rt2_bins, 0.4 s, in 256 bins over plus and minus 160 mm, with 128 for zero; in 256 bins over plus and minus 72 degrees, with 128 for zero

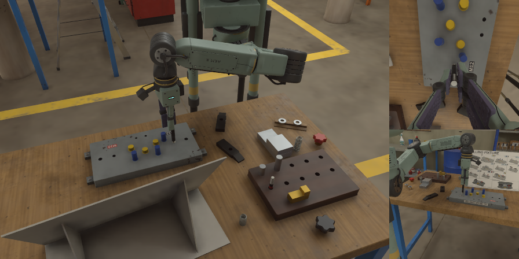R 589 -239 110, 0 0 -100, -95 -30 0, 10. Base. Camera 1359 -197 731, -76 3 -65, 6 100 -2

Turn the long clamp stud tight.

0 124 129 128 128 128 38 255 128 128 128
